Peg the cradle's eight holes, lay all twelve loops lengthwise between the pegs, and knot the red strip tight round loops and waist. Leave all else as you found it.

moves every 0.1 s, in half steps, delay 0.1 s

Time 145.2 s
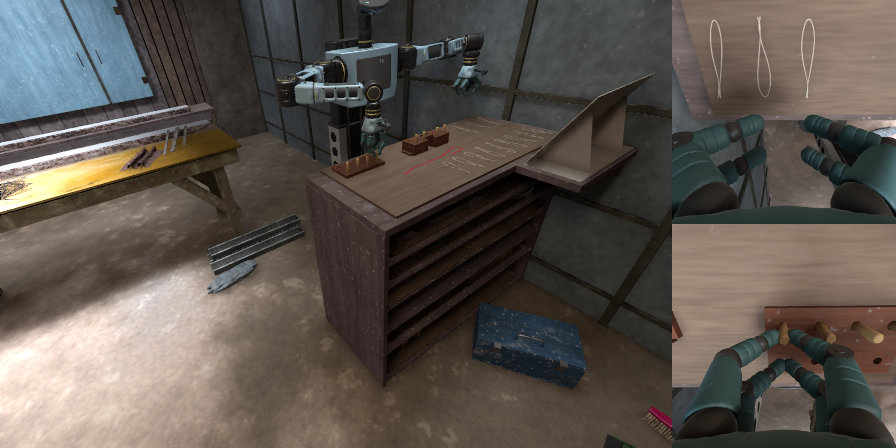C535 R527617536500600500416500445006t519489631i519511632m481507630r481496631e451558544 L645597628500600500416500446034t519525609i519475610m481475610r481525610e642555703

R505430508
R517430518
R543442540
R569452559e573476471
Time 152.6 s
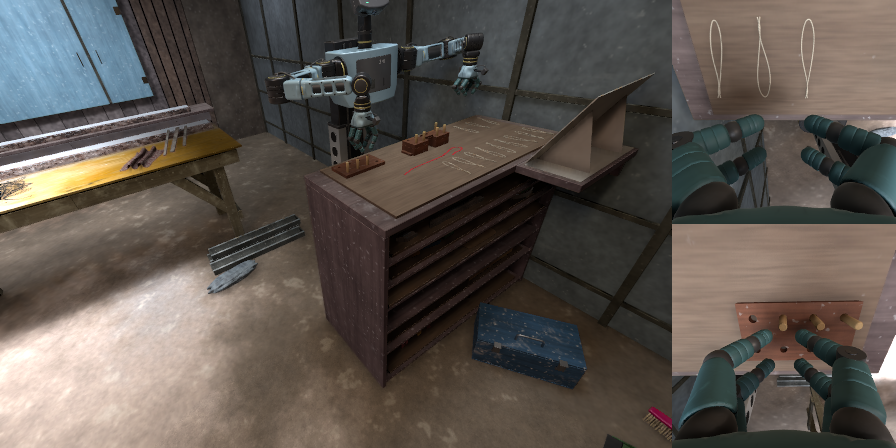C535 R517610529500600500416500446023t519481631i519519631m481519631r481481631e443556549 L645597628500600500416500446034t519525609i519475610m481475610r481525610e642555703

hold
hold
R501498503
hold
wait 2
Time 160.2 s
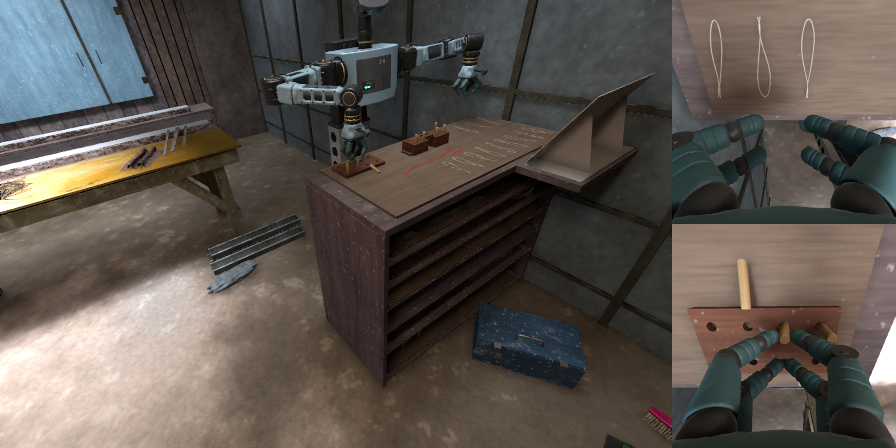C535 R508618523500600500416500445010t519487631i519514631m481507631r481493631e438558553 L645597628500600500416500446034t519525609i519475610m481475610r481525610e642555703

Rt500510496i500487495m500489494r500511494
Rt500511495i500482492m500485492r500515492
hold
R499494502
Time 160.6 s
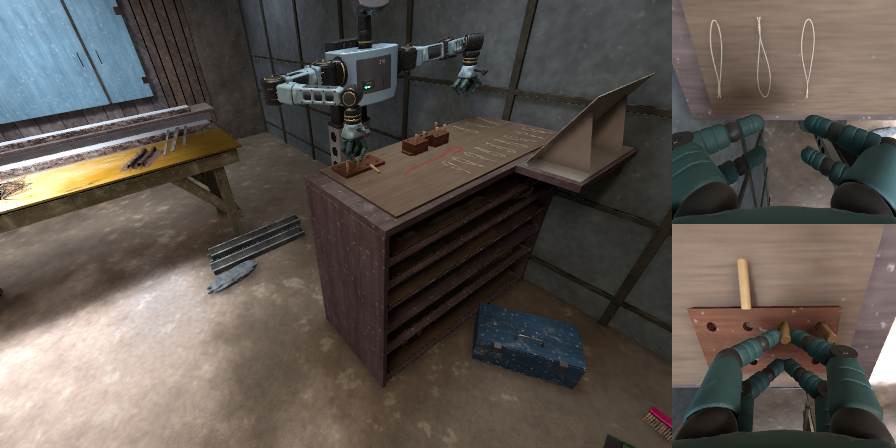C535 R508618523500600500416500445006t519490631i519512631m481506630r481494630e438558553 L645597628500600500416500446034t519525609i519475610m481475610r481525610e642555703

R499472502
R501446503
R506432509
R518432516
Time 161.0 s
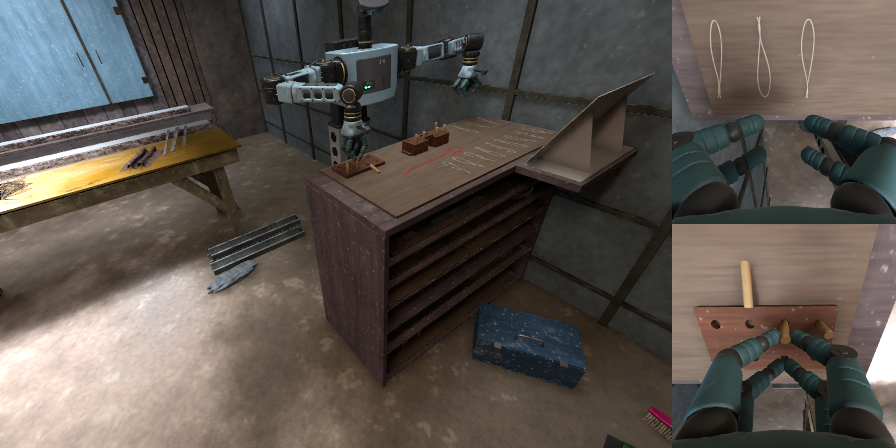C535 R508614523500600500416500445006t519490631i519512631m481506630r481494630e437557554 L645597628500600500416500446034t519525609i519475610m481475610r481525610e642555703

R547446538e531484477
R575462558e550480463
R596474573
R604480579
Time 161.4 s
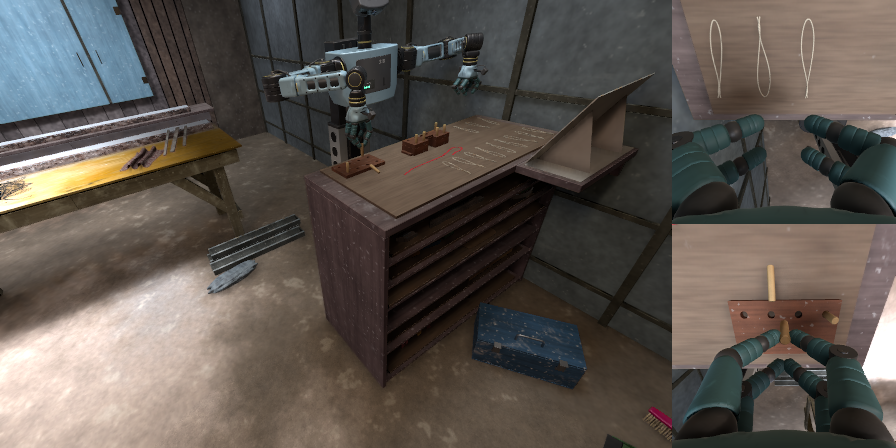C535 R515604528500600499416500445006t519490631i519512631m481506630r481494630e442555550 L644597628500600500416500446034t519525609i519475610m481475610r481525610e642555703

R605480582
R605480582
R605482582
R607484581
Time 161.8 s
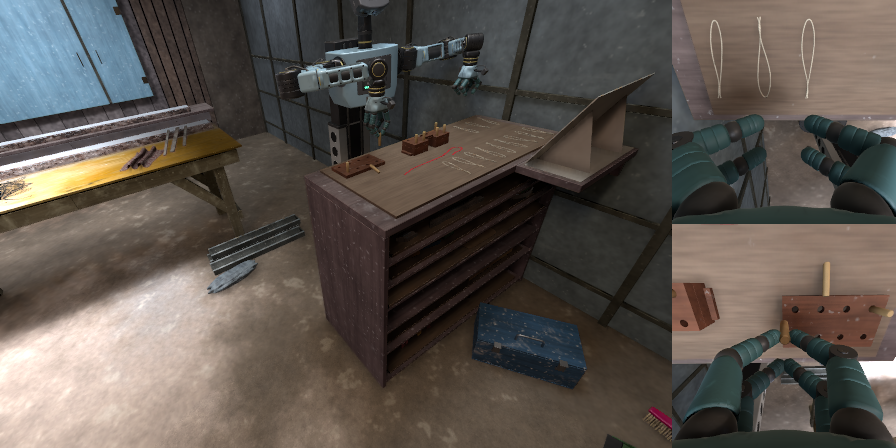C535 R533600542499600499416499445006t519490631i519512631m481506630r481494630e457552542 L645597628500600500416500446034t519525609i519475610m481475610r481525610e642555703

R607488581e626482479
R610494580e625482487
R609500578
R612502577
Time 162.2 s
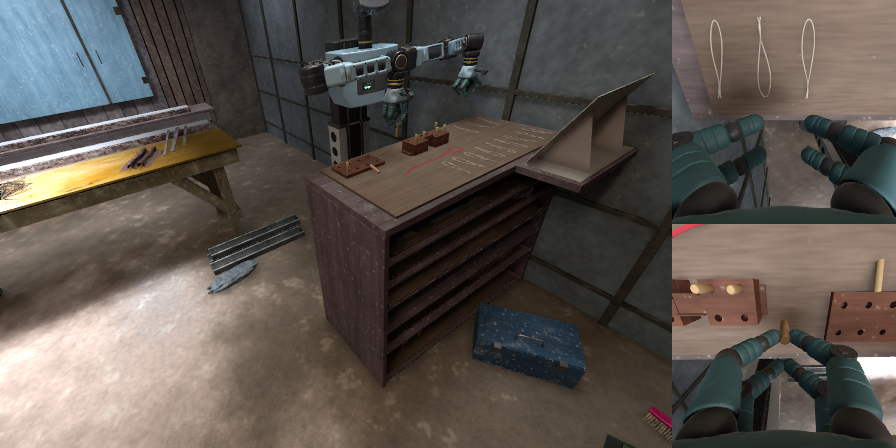C535 R552598556499600499416499445006t519490631i519512631m481506630r481494630e479549537 L645597628500600500416500446034t519525609i519475610m481475610r481525610e642555703

R613504575
R612504574
R603508569
R592514564
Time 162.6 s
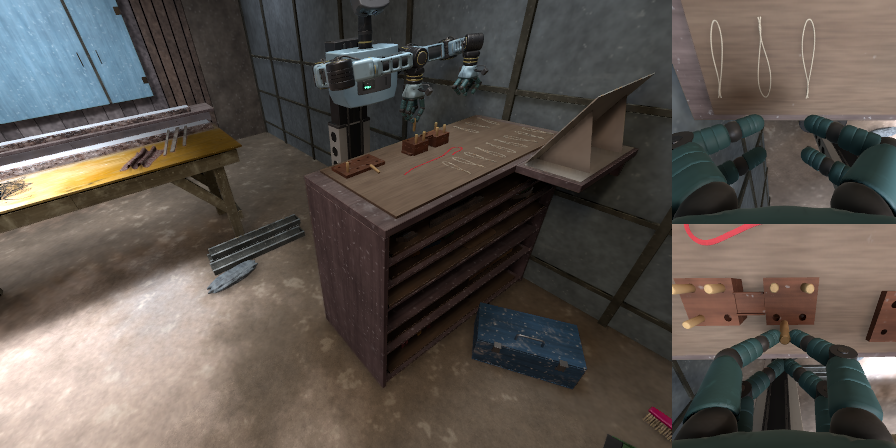C535 R572598569499600499416499445006t519490631i519512631m481506630r481494630e502548540 L645597628500600500416500446034t519525609i519475610m481475610r481525610e642555703

R575522550
R556528538
R533522523
hold
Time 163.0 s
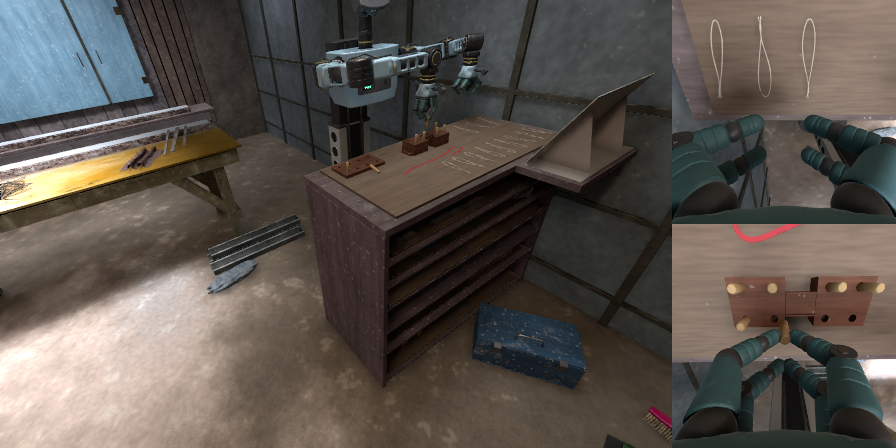C535 R587602578499600500416499445006t519490631i519512631m481506630r481494630e517549546 L645597628500600500416500446034t519525609i519475610m481475610r481525610e642555703

hold
hold
hold
hold
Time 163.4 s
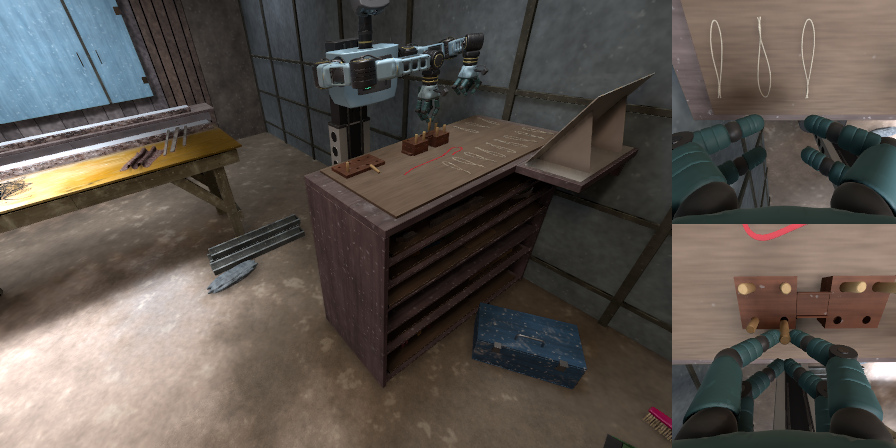C535 R589603580500600500416500445006t519490631i519512631m481506630r481494630e519550547 L645597628500600500416500446034t519525609i519475610m481475610r481525610e642555703

hold
R498504499
R498508499
R498512499
R497514501
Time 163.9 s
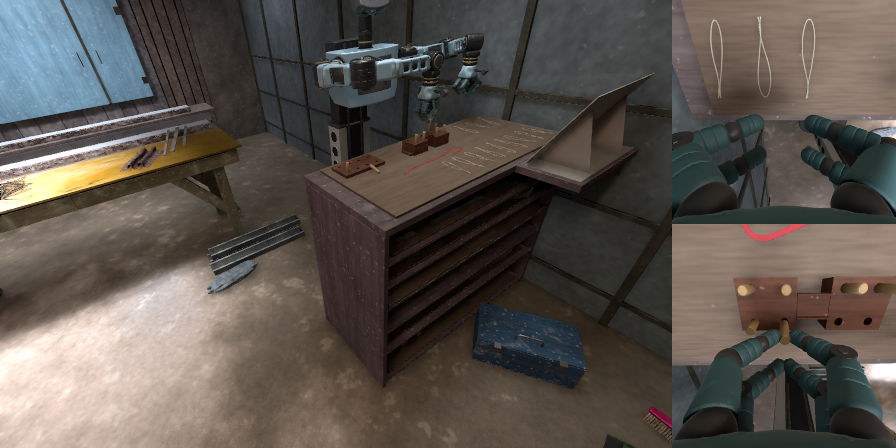C535 R589604579500600500416500445006t519490631i519512631m481506630r481494630e519550547 L645597628500600500416500446034t519525609i519475610m481475610r481525610e642555703

R497516501
R497514501
R497510501
hold
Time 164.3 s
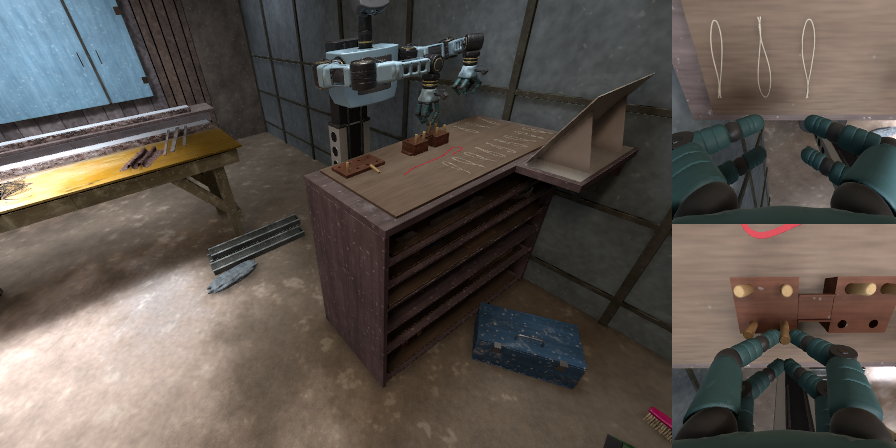C535 R589607579500600500416500445006t519490631i519512631m481506630r481494630e519551547 L645597628500600500416500446034t519525609i519475610m481475610r481525610e642555703

hold
hold
Rt500512495i500478489m500482490r500518490
R497504501t500521489i500467479m500471479r500529479
R497510501t500527484i500460470m500464470r500536470
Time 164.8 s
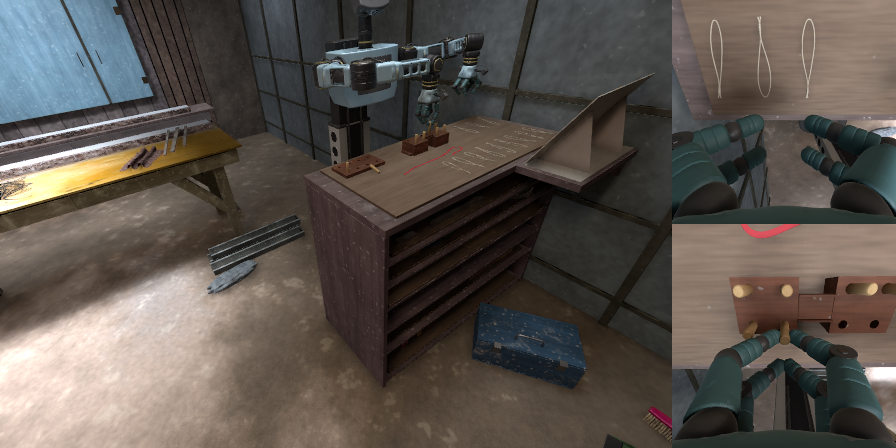C535 R589607580500600500416500445005t519490631i519512631m481505630r481495630e519551547 L645597628500600500416500446034t519525609i519475610m481475610r481525610e642555703

R497518501t500527483i500460469m500464470r500536470
R497524501
R497528501
R497522501
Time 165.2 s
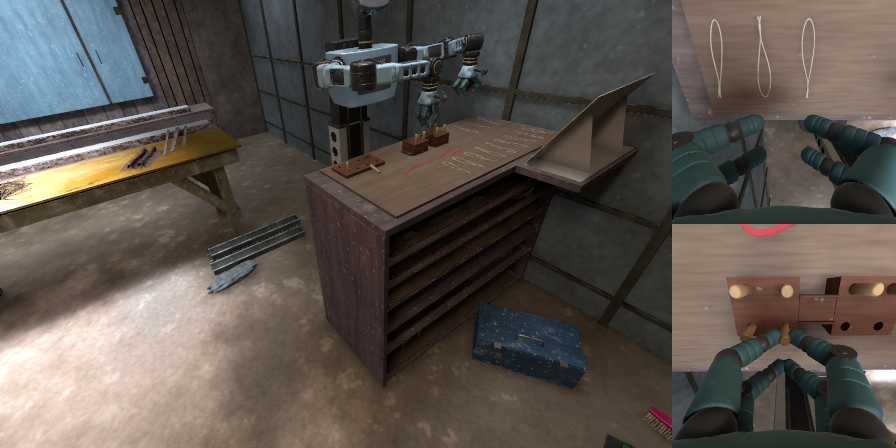C535 R589609580500600499416500445004t519491630i519511630m481505630r481495630e519552547 L645597628500600500416500446034t519525609i519475610m481475610r481525610e642555703

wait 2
R497502501t500520489i500468479m500471479r500529479
R497496501t500507497i500488495m500489495r500511495
R497492501t500499500i500501500m500501500r500499500
R497484501t500497500i500503500m500503500r500497500
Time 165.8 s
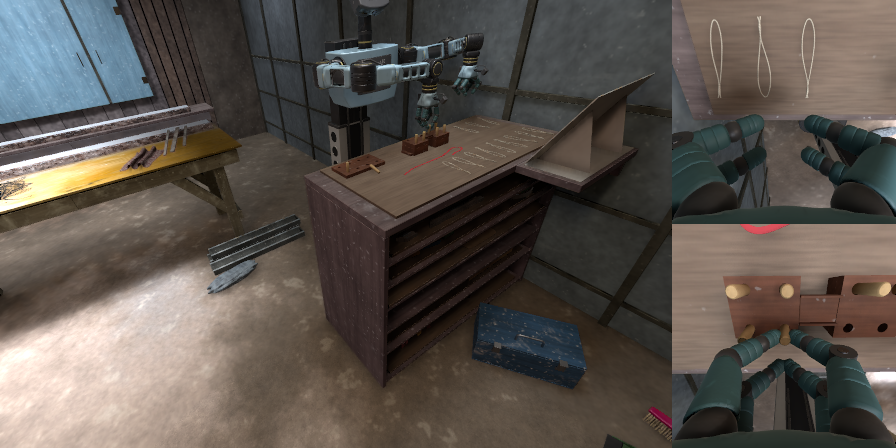C535 R589611580500600499416500445005t519490630i519512630m481505630r481495630e519553547 L645597628500600500416500446034t519525609i519475610m481475610r481525610e642555703

R496470500t500496500i500504500m500505500r500495500
R496456500t500492500i500508500m500510500r500490500
R494452498501502498500i500506500m500510500r500490500
R485456493i500502500
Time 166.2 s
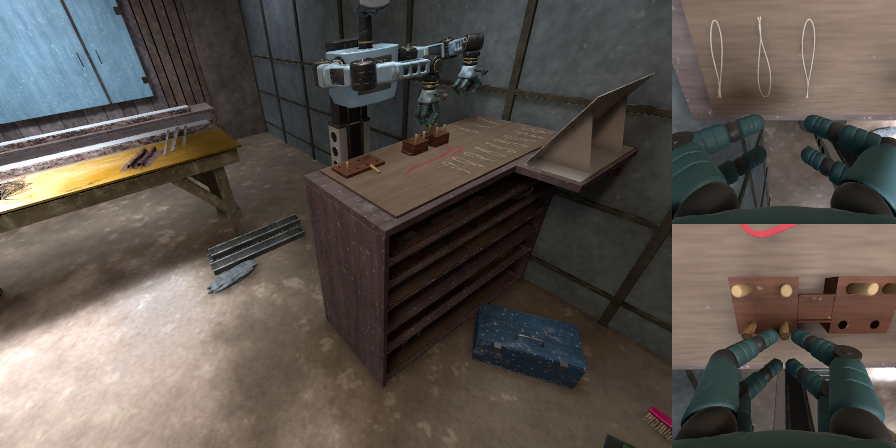C535 R589606580500600500416500445015t519485630i519517631m481511630r481489630e519551547 L645597628500600500416500446034t519525609i519475610m481475610r481525610e642555703

R456474472m500504500r500496500
R424490449t500500501m500502501r500498501
R400502431
R388504426
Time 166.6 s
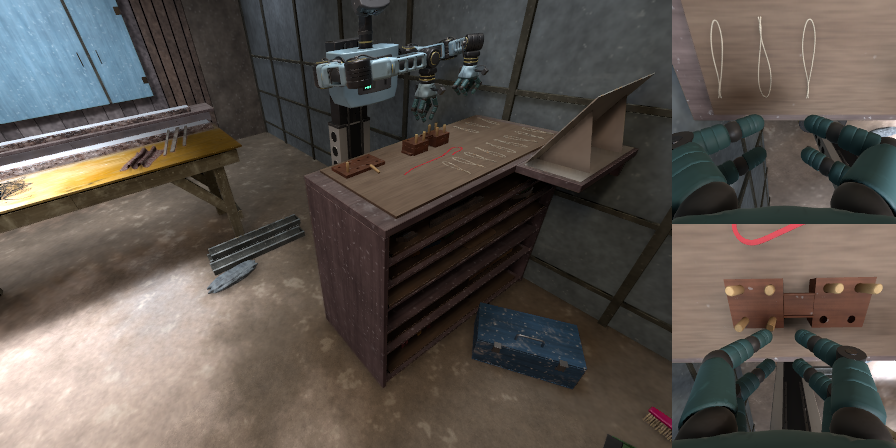C535 R583601575501600500416501446022t519481631i519519631m481518631r481482631e512549544 L645597628500600500416500446034t519525609i519475610m481475610r481525610e642555703

R388506426
R390506427e378500479
R390508427e379504489
R388506426
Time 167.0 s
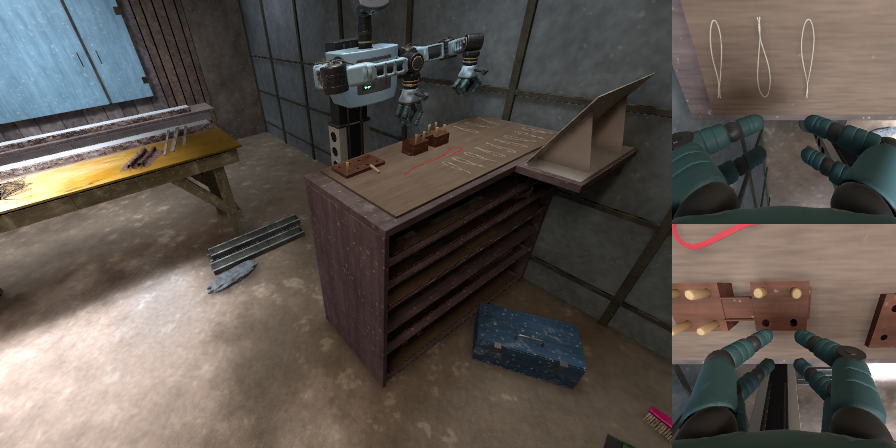C535 R564602562502600500416501446022t519481631i519519631m481519631r481481631e491550537 L645597628500600500416500446034t519525609i519475610m481475610r481525610e642555703

R388506426
R388506426
R388508426
R388508426
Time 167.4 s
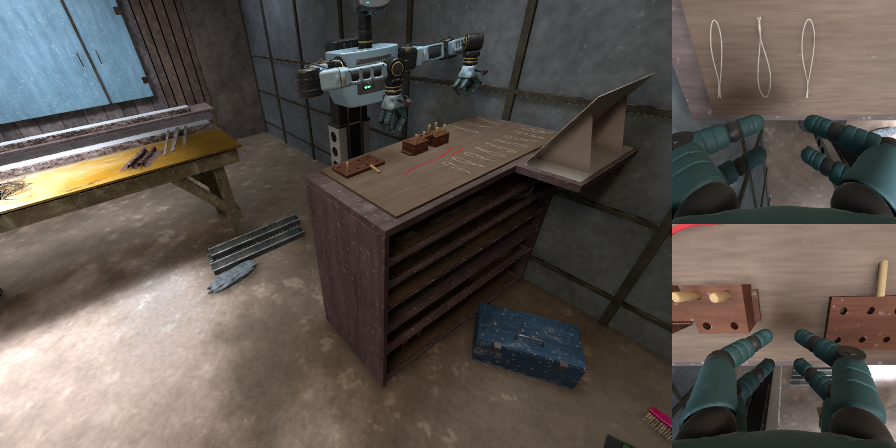C535 R546603549502600500416501446022t519481631i519519631m481519631r481481631e469552538 L645597628500600500416500446034t519525609i519475610m481475610r481525610e642555703

R390508427
R390506427
R391506425
R391508425
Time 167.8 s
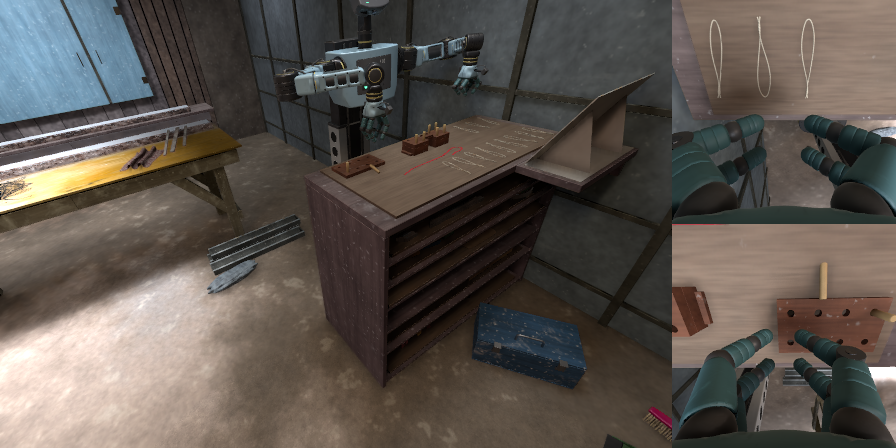C535 R527604536501600500416501446022t519481631i519519631m481519631r481481631e450554545 L645597628500600500416500446034t519525609i519475610m481475610r481525610e642555703

R392510428
R397512431
R407520440
R423528450
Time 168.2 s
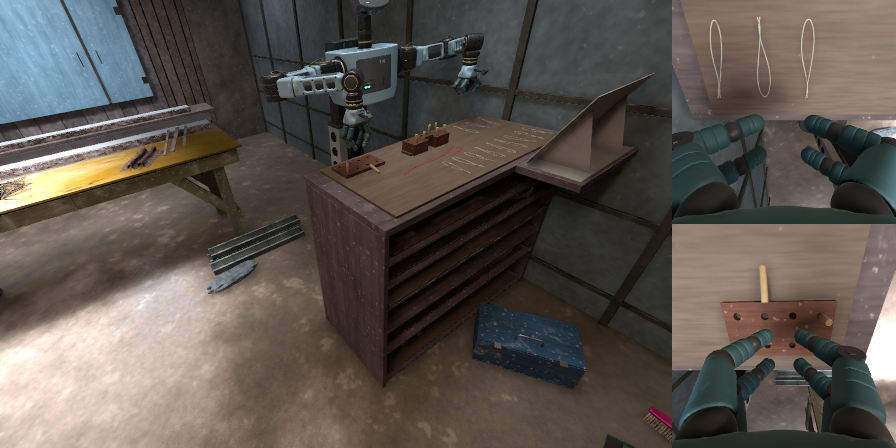C535 R508606523501600500416501446022t519481631i519519631m481519631r481481631e437556554 L645597628500600500416500446034t519525609i519475610m481475610r481525610e642555703

R450522468
R475512487
R492502497
hold
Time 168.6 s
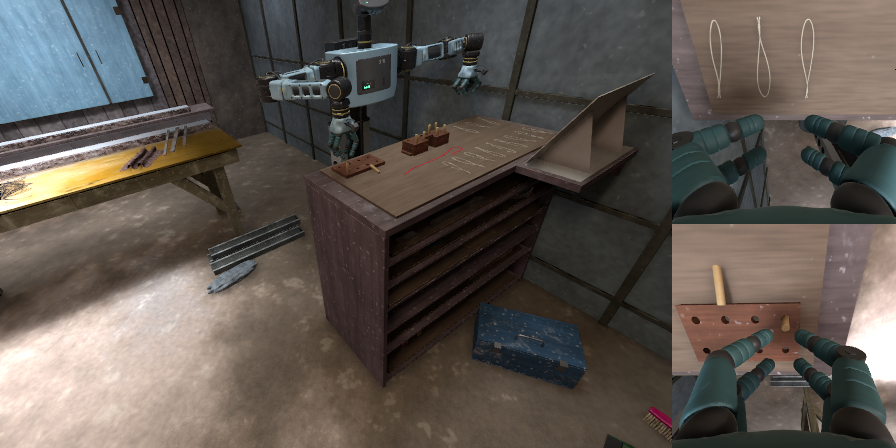C535 R498610516501600500416501446022t519481631i519519631m481519631r481481631e433556558 L645597628500600500416500446034t519525609i519475610m481475610r481525610e642555703

hold
R501514503
R501528503
R499540502
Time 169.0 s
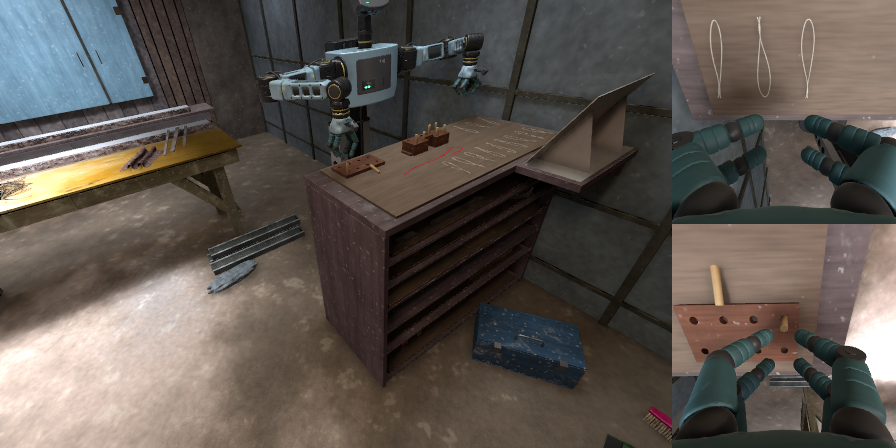C535 R498610516501600500416501446022t519481631i519519631m481519631r481481631e433557558 L645597628500600500416500446034t519525609i519475610m481475610r481525610e642555703

R499542502
R499530502
hold
hold
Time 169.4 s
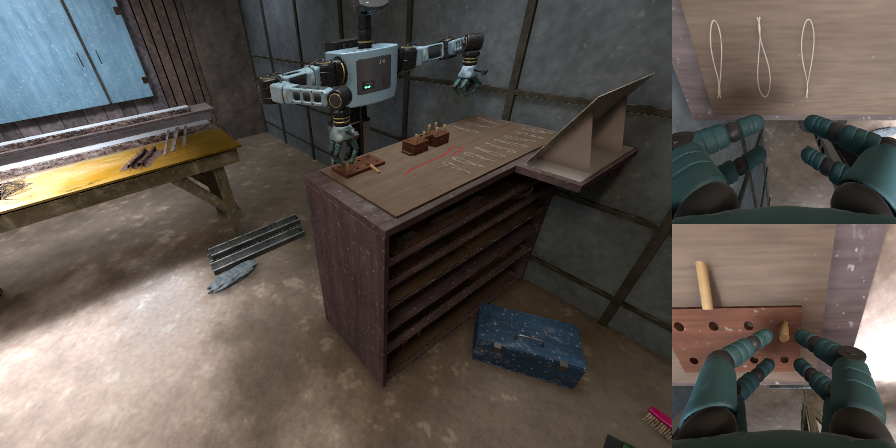C535 R498617516500600500416500446022t519481631i519519631m481519631r481481631e433558558 L645597628500600500416500446034t519525609i519475610m481475610r481525610e642555703

Rt500506500i500496501m500494500r500506500
hold
Rt500506500i500495500m500494500r500506500
Rt499506500i500494500m500494500r500506500
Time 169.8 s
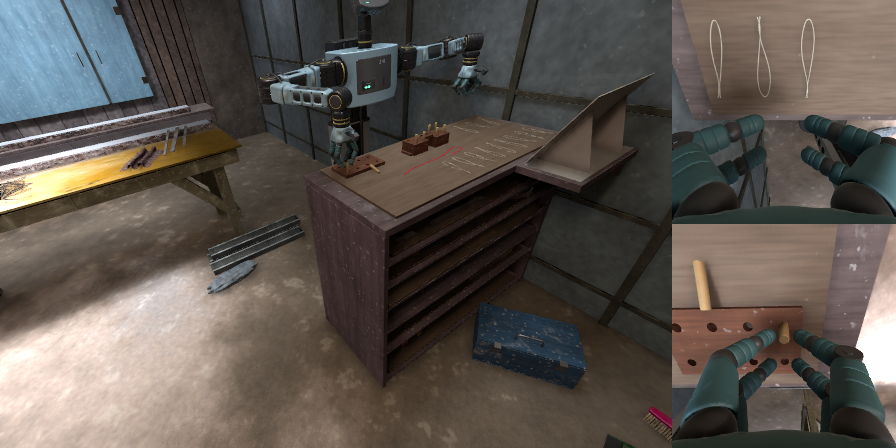C535 R498618516501600500416500446015t519485631i519516631m481515631r481485631e433558558 L645597628500600500416500446034t519525609i519475610m481475610r481525610e642555703

Rt499506500i500494500m500494500r500506500
Rt500502500i500499500m500494500r500506500
Rt500500499m500494500r500506500
Rt500505498i500492497m500496498r500504498
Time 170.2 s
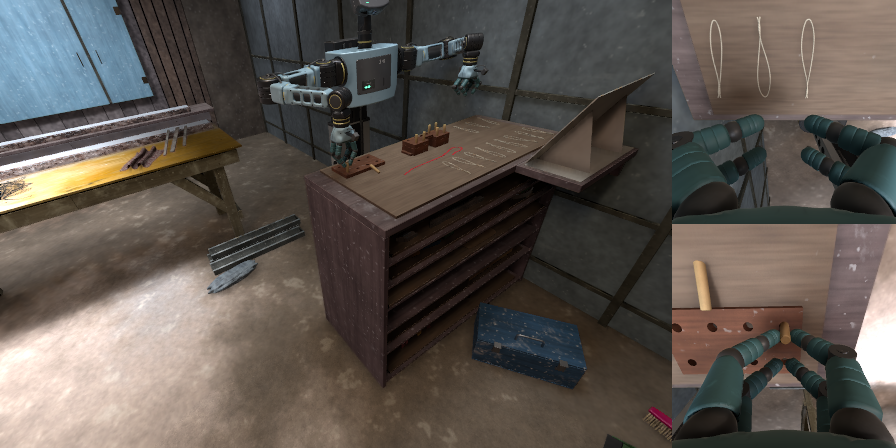C535 R498617516501600500416500446008t518489632i519514632m481508631r481492631e433558558 L645597628500600500416500446034t519525609i519475610m481475610r481525610e642555703

Rt500510496i500486494m500491495r500509495
Rt500513495i500481492m500486492r500514492
Ri500481491m500486492r500514492
hold
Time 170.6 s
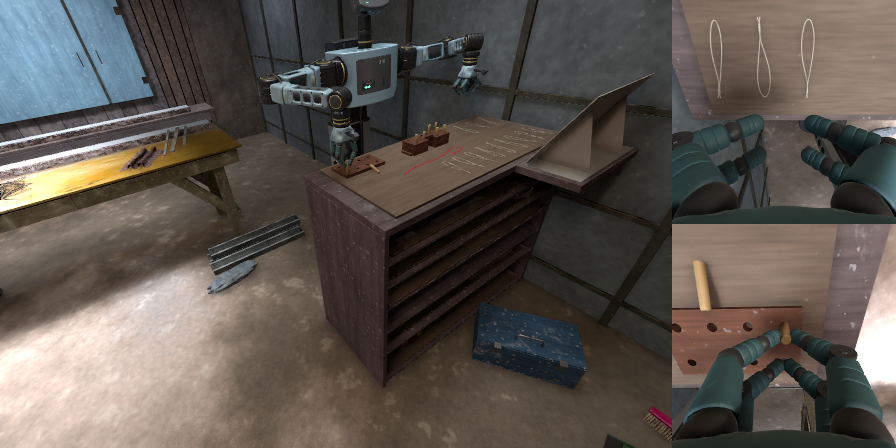C535 R498618516501600500416501446006t518491631i519513632m481506630r481494630e433558558 L645597628500600500416500446034t519525609i519475610m481475610r481525610e642555703

R499494502
R499470502
R501444503
R509430508
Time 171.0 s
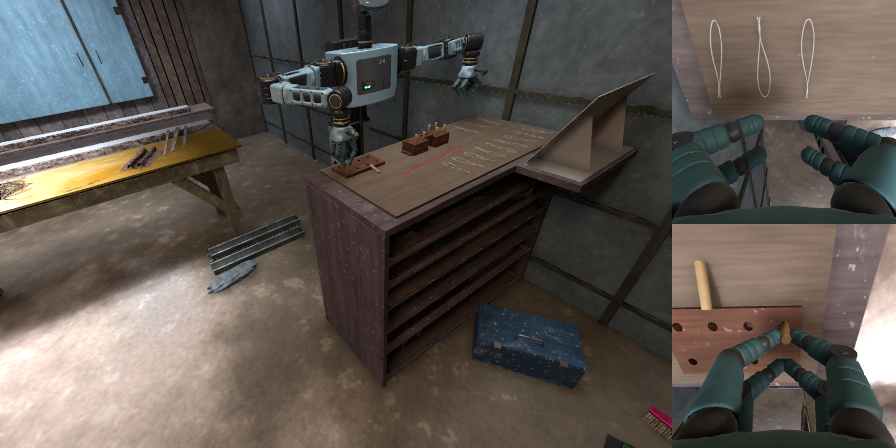C535 R498616516501600500416501446006t518491631i519513631m481505630r481494630e433557558 L645597628500600500416500446034t519525609i519475610m481475610r481525610e642555703

R523432520
R552448541
R580464561e541486462 Le501502498
R602478575e556484453
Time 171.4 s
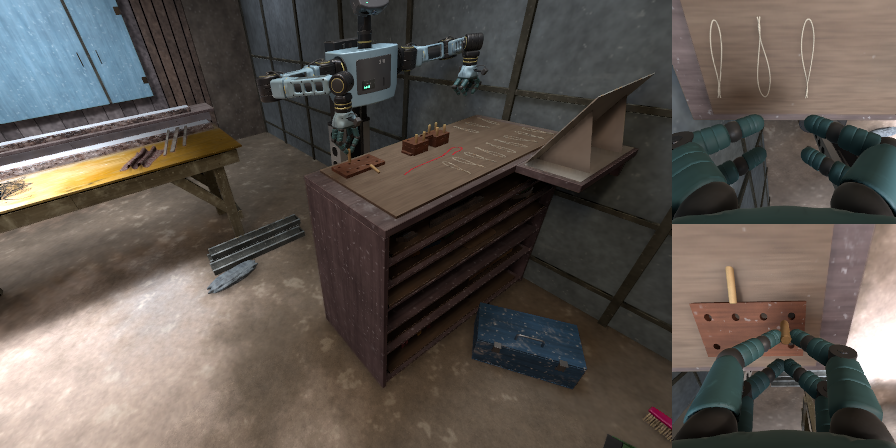C535 R502605519501600500416500446006t518491631i519513631m481505630r481495630e435556556 L644597628500600500416500446034t519525609i519475610m481475610r481525610e642555703

R609482582e570484447
R611484583e580484447
R611486583500500500500
R610486585
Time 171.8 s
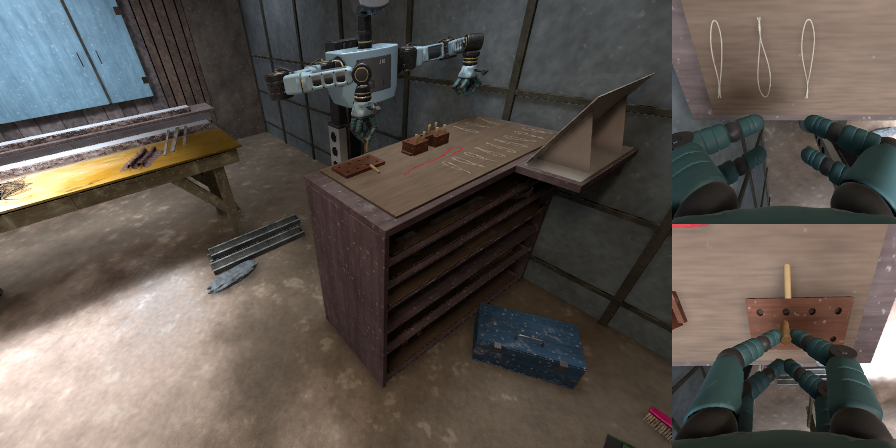C535 R520601532500600499416500446006t518491631i519513631m481505630r481494630e446553548 L645597628500600500416500446034t519525609i519475610m481475610r481525610e642555703

R611486586
R612486584
R612490584e625484471
R613494582e632480483
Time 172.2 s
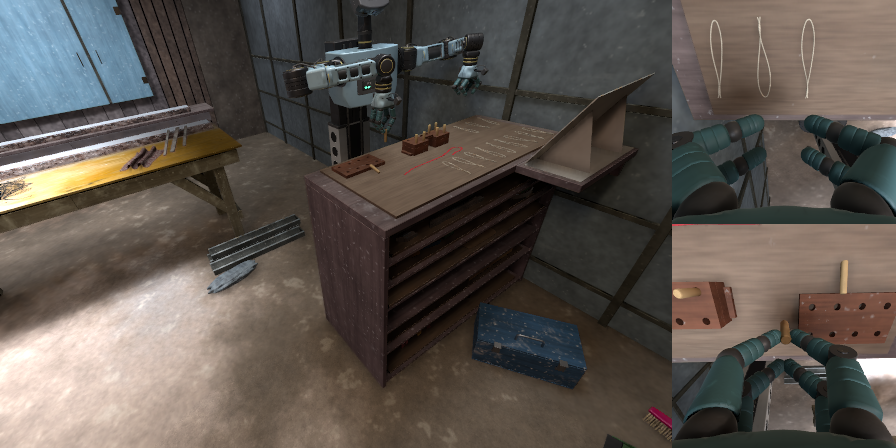C535 R540599547499600499416499446006t518491631i519513631m481505630r481494630e464551539 L645597628500600500416500446034t519525609i519475610m481475610r481525610e642555703

R613502580
R609508575
R600516567
R581524555
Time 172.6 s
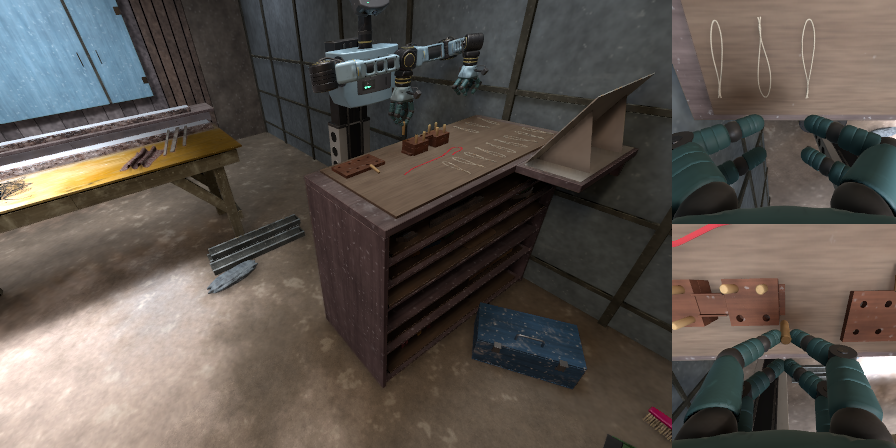C535 R560598561499600499416499446006t518491631i519513631m481505630r481494630e488548537 L645597628500600500416500446034t519525609i519475610m481475610r481525610e642555703

R559528541
R534522524
hold
hold
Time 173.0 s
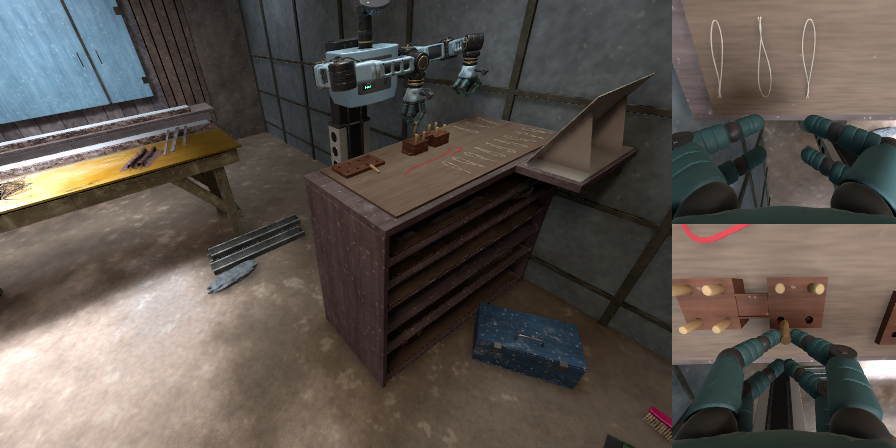C535 R572603569499600500416499446006t518491631i519513631m481505630r481494630e501549540 L645597628500600500416500446034t519525609i519475610m481475610r481525610e642555703

hold
R497500501
hold
hold
hold
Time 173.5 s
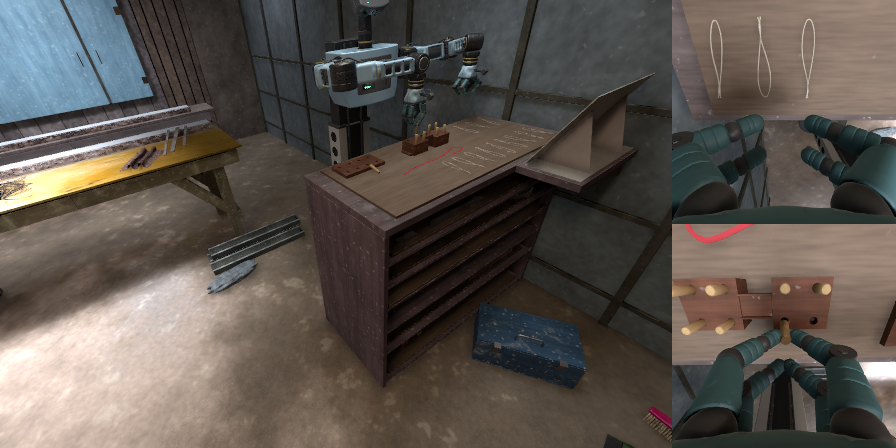C535 R572603569500600500416500446006t518491631i519513631m481505630r481494630e502549540 L645597628500600500416500446034t519525609i519475610m481475610r481525610e642555703

R496500500
hold
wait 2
R497504501
R497508501
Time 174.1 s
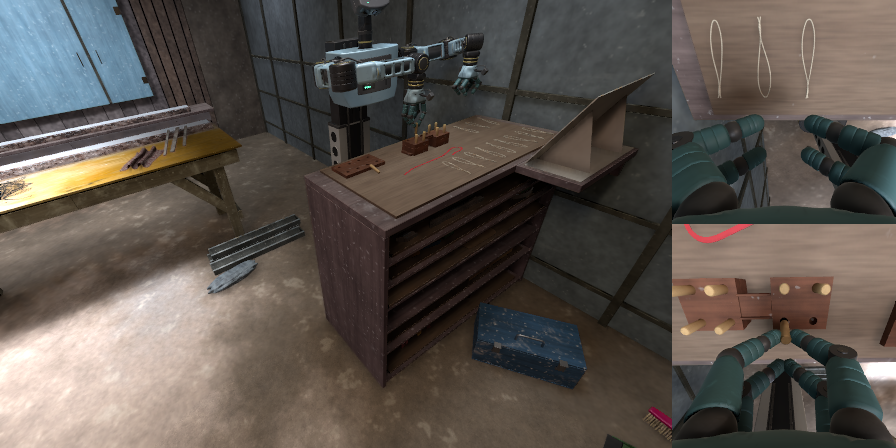C535 R572603569500600500416500446006t518491631i519513631m481505630r481494630e501549540 L645597628500600500416500446034t519525609i519475610m481475610r481525610e642555703

R496514502
R496514502
R497516501
R497514501
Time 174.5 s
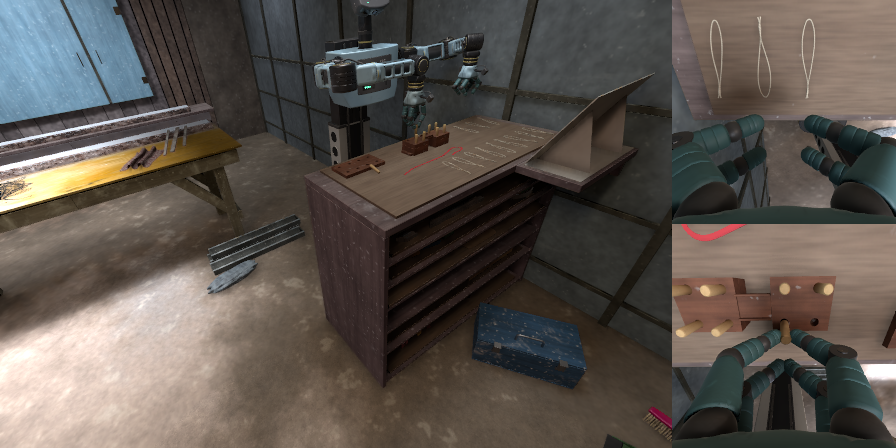C535 R572605569500600500416500446006t518491631i519513631m481505630r481494630e502550539 L645597628500600500416500446034t519525609i519475610m481475610r481525610e642555703

hold
hold
hold
R497504501t500514493i500477488m500483490r500517490
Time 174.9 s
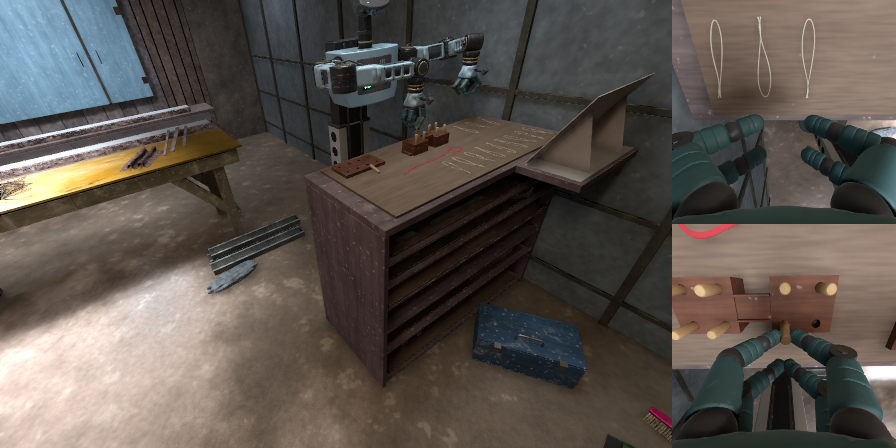C535 R572607569500600500416500446006t518491631i519513631m481505630r481494630e502551539 L645597628500600500416500446034t519525609i519475610m481475610r481525610e642555703

R498506499t500522487i500465478m500471480r500529480
R497512501t500528482i500458468m500464471r500536471
R497518501m500464470r500536470
R497524501i500458467
